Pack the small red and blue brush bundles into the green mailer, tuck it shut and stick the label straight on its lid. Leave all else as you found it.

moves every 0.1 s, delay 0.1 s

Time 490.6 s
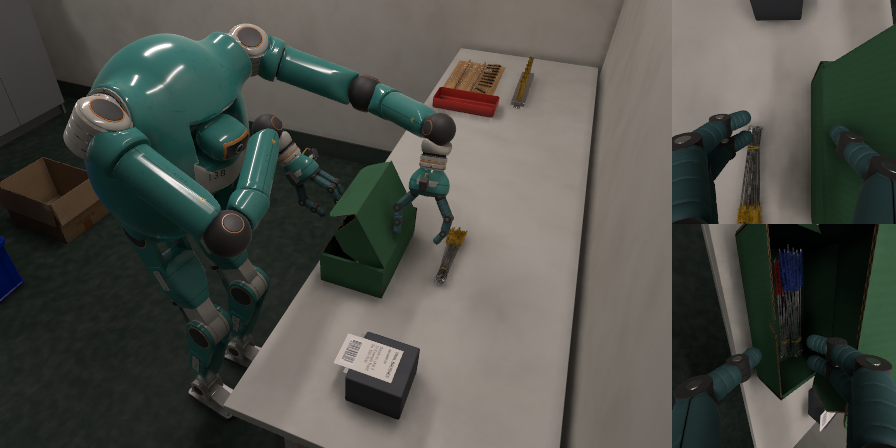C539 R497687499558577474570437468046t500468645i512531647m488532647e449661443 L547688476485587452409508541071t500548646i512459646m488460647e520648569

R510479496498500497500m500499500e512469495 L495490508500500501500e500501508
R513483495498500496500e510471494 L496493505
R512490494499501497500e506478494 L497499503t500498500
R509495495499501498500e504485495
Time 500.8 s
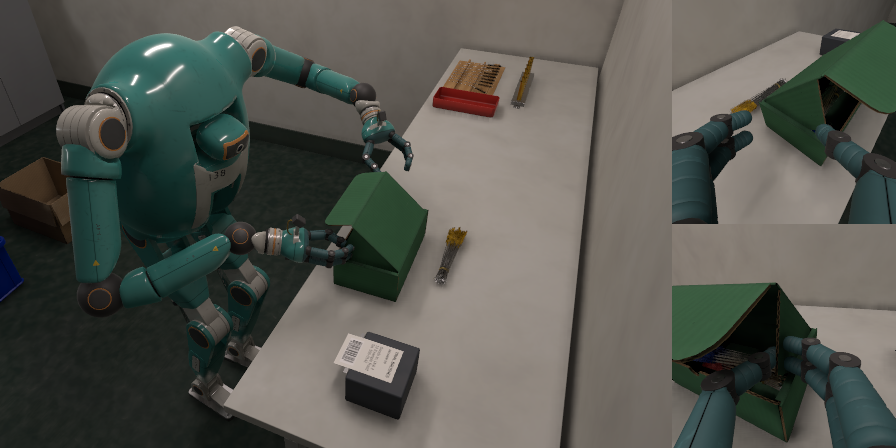C539 R505697465598520503503503400000t500490645i512507646m488506646e381694433 L545682532522554419402513483064t500541645i512460646m488460647e484662641

L532483468514515501500e559486454
L526486459513515500500e554491444
L519493451513515500500e549491437
L509498445514515500500e542490433
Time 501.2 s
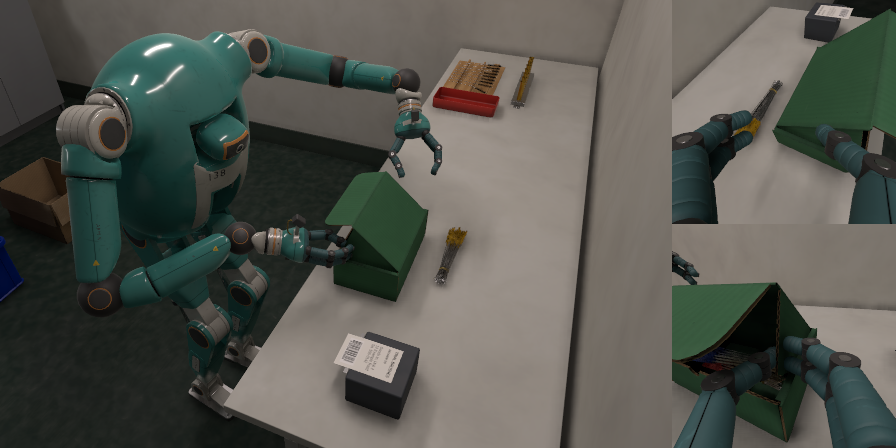C539 R505697465598520503503503400000t500490645i512507646m488506646e381694433 L554678514503570428401513508064t500541645i512460646m488460647e507657618

L500503441514515500500
L493509441513514499500
L488513443512514499500
L485517450511512499500
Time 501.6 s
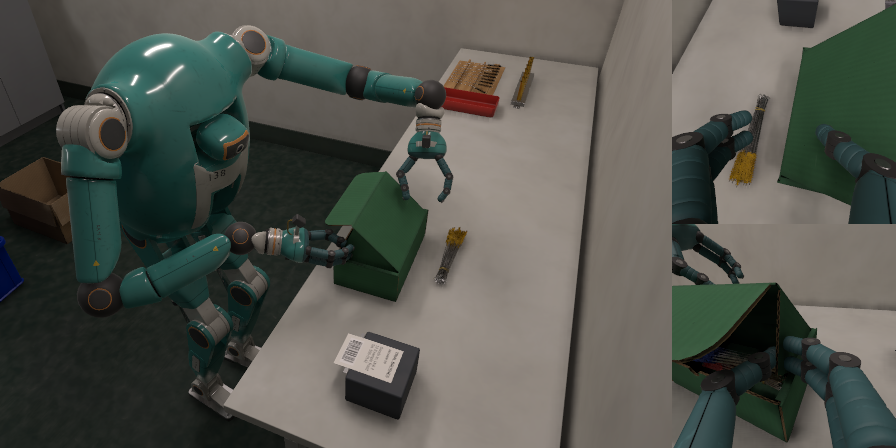C539 R505697465598520503503503400000t500490645i512507646m488506646e381694433 L551682492490581442405509529064t500541645i512460646m488460647e519653588

L485518460509509499500
L488517475505505499500
L492516487503503500500
L496510495
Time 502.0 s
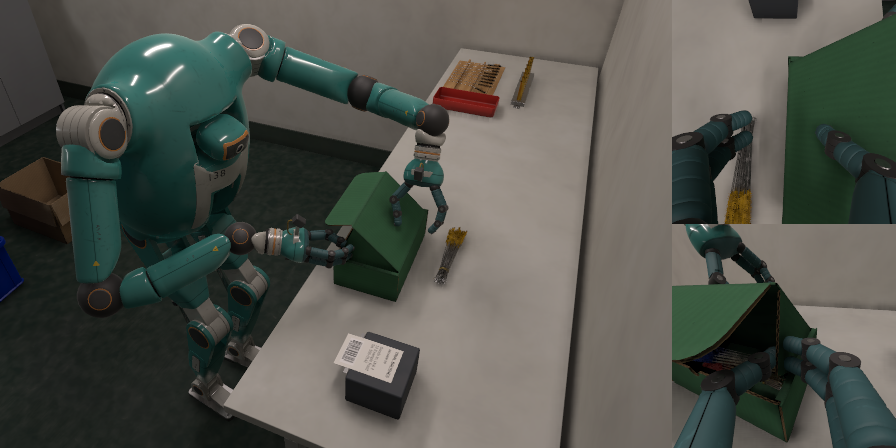C539 R505697465598520503503503400000t500490645i512507646m488506646e381694433 L546689480486586451408507539062t500539645i512460646m488460647e520652574

hold
Lt500505501
Lt500507501
Lt500508501
hold
R501499500 Lt500509501
Lt500510501
Lt500511501
Lt500511501
Lt500512501
L498505501t500512501
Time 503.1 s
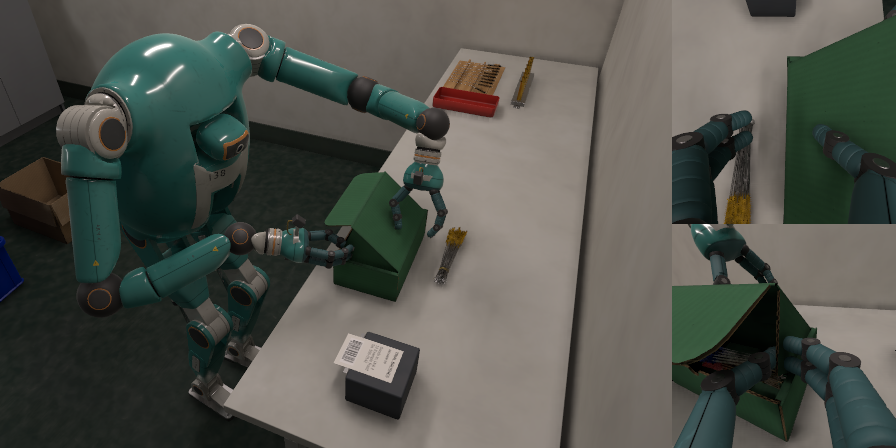C539 R505697465598520503503503400000t500490645i512507646m488506646e381694433 L546690479485586452408506540062t500539645i512460646m488460647e520652573

Rt500507497i500496499m500495498 Lt500513501
R502499500t500501500i500499500m500499500 L499506501
Rt500499500i500501500m500501500 Lt500513500
R502499499t500498500i500503500m500503500 L499507501t500513500
R501499499t500497499i500504500m500504500 L499507501t500513500
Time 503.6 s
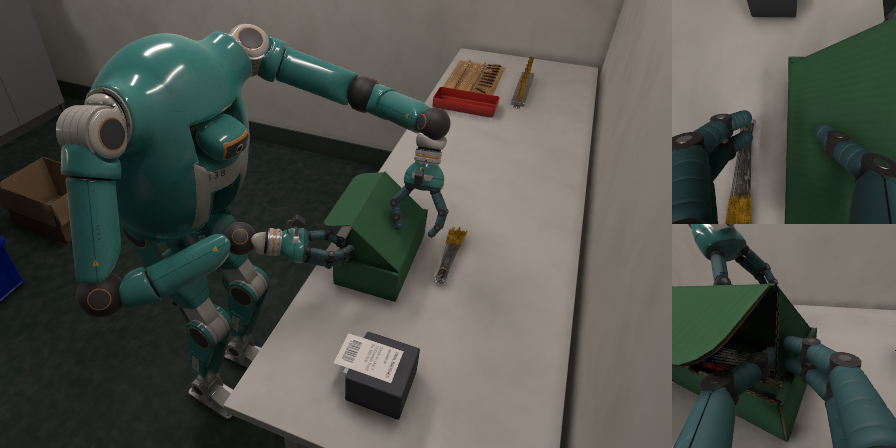C539 R505697465598520503503503400005t500487646i512509646m488508646e381694433 L546690479485586452408506540068t500545646i512460646m488460647e520652572

R499499500t500493500i500509500m500510500 L500506501500500499500
R495500501t500485500i500516500m500517500 Lt500506500
R490500502t500480500i500519500m500520500 L499503502t500504500
R484499503 Lt500502500
